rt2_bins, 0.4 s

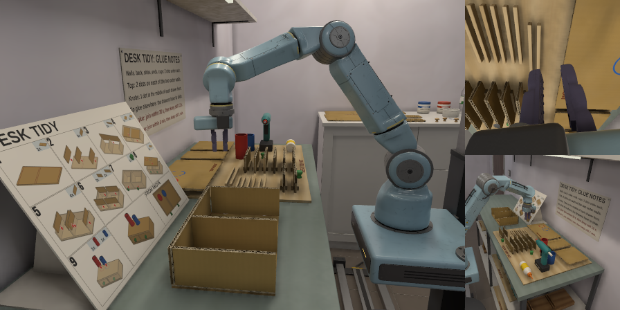R 576 98 986, 0 0 -100, 96 28 0, 18. Base. Camera 381 976 1205, 18 -95 -26, -98 -18 -3

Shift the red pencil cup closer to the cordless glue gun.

0 130 54 130 129 127 142 191 128 128 128
